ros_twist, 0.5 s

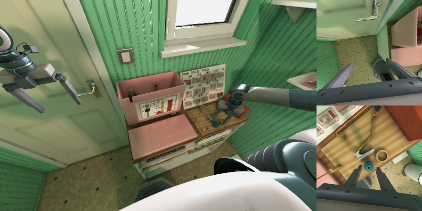R 370 -567 850, 0 0 -100, -69 -72 0, 56. L 554 262 1135, 0 0 -100, 0 -100 0, 128. Base. Head -20 48. Camera 128 -28 1469, 63 -23 -75, -34 -94 0

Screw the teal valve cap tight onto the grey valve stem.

right_twist: {linear: {x: 0.002, y: 0.004, z: -0.068}, angular: {x: 0.00, y: 0.00, z: 0.00}}
right_gripper: {position: 0.056}
left_twist: {linear: {x: 0.000, y: 0.000, z: 0.000}, angular: {x: 0.00, y: 0.00, z: 0.00}}
left_gripper: {position: 0.128}
cmd_vel: {linear: {x: 0.000, y: 0.000}, angular: {z: 0.000}}
head: {pan: 0.00, tilt: 0.00}
